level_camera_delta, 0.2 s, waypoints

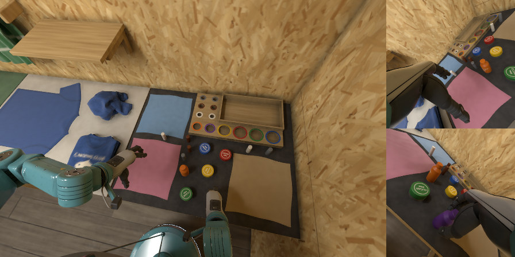R 26 727 63, 0 100 0, 11 0 99, 47, tips 16 16 124, 21 78 126, 4 78 125. L -238 588 164, 0 100 0, -36 0 -93, 96, tips 15 12 123, 21 -106 124, 4 -106 125. Base. Camera 781, -5 88 48, 100 6 0

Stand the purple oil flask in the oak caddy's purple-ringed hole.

R500500500500500500492t500504500i500495500m500495500
